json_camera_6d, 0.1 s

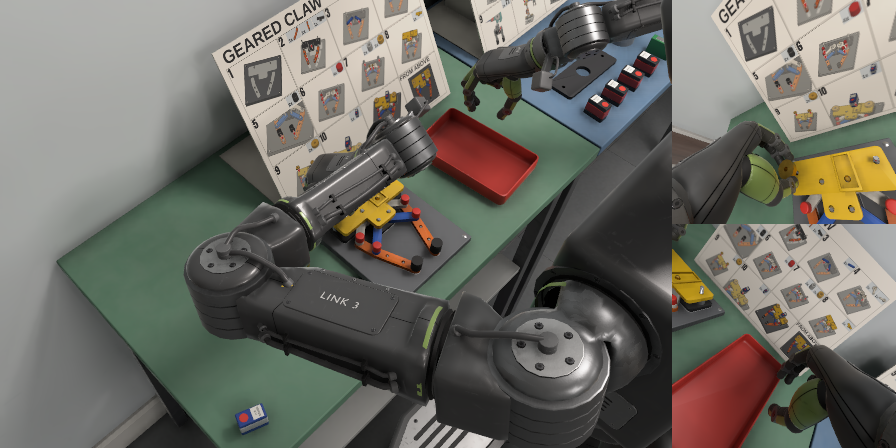R 268 -205 1164, 0 57 82, -86 -41 29, 36, tips 15 21 124, 23 72 126, 7 72 125, -10 40 66, -21 39 60. L 2 -32 1034, 1 58 81, 90 34 -25, 19, tips 15 -26 124, 24 -60 125, 7 -61 125, -10 -43 56, -22 -42 51. Base. Camera 915, 0 -57 -82
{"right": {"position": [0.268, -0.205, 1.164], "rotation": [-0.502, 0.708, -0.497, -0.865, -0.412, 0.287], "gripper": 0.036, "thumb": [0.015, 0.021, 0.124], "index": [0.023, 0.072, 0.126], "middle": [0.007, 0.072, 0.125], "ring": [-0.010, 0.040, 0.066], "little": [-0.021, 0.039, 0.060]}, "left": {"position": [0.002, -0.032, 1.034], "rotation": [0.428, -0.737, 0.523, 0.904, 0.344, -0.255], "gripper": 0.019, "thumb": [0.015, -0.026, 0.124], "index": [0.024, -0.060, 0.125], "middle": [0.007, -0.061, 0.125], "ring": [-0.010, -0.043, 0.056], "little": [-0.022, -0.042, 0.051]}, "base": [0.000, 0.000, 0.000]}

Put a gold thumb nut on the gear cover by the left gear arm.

{"right": {"position": [0.268, -0.205, 1.164], "rotation": [-0.503, 0.708, -0.496, -0.865, -0.413, 0.287], "gripper": 0.036, "thumb": [0.015, 0.021, 0.124], "index": [0.023, 0.072, 0.126], "middle": [0.007, 0.072, 0.125], "ring": [-0.010, 0.040, 0.066], "little": [-0.021, 0.039, 0.060]}, "left": {"position": [0.001, -0.029, 1.036], "rotation": [0.428, -0.739, 0.521, 0.904, 0.345, -0.254], "gripper": 0.005, "thumb": [0.016, -0.045, 0.119], "index": [0.022, -0.051, 0.122], "middle": [0.006, -0.053, 0.122], "ring": [-0.010, -0.043, 0.056], "little": [-0.021, -0.042, 0.051]}, "base": [0.000, 0.000, 0.000]}
